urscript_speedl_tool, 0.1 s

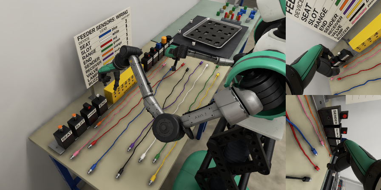R 195 748 1146, 38 71 59, -83 -1 55, 28, tips 15 15 125, 15 72 126, 6 44 74, -10 40 67, -22 39 59. L -159 623 727, -13 97 -21, 84 0 -54, 27, tips 15 -15 125, 15 -72 126, 6 -43 74, -10 -40 66, -21 -39 60. Base. Camera 840, 0 69 73, 100 1 0

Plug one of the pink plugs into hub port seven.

speedl(in_tool([0.029, 0.051, 0.029, 0.00, 0.00, 0.00]), a=5) # right
rq_move(209) # right
set_thumb([0.000, 0.030, 0.000]) # right
set_index([0.001, -0.026, 0.001]) # right
set_middle([0.000, 0.000, 0.000]) # right
set_ring([0.000, 0.000, 0.000]) # right
set_little([0.000, 0.000, 0.000]) # right
speedl(in_tool([-0.172, 0.002, 0.157, -0.01, -0.35, 0.01]), a=5) # left
rq_move(210) # left
set_thumb([0.000, -0.030, 0.000]) # left
set_index([0.001, 0.023, 0.001]) # left
set_middle([0.000, 0.000, 0.000]) # left
set_ring([0.000, 0.000, 0.000]) # left
set_little([0.000, 0.000, 0.000]) # left
set_base([0.000, 0.000, 0.00])
